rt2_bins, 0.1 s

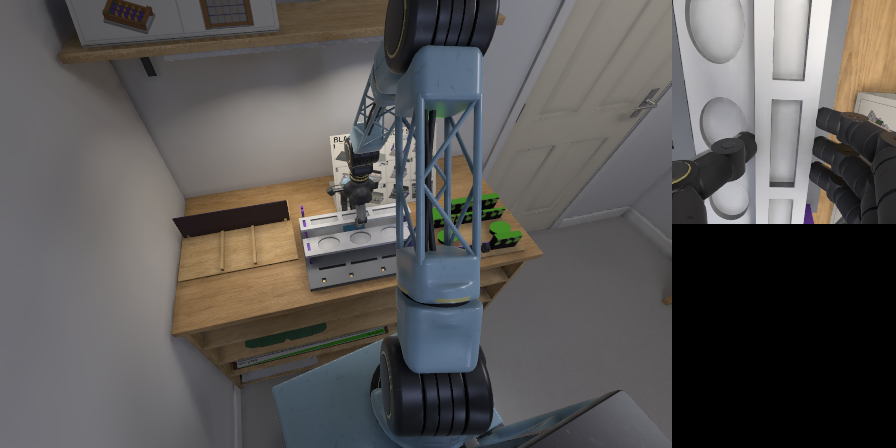R 642 -164 981, 3 -1 -100, 98 -18 3, 50, tips 0 -37 175, 30 36 178, 0 36 178, -30 36 178. Base. Camera 11 174 1780, 59 -25 -77, -38 -92 0

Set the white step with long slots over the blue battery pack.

0 128 128 126 128 128 128 197 128 128 128 128 128 128 128 128 128 128 128 128 128 128 128
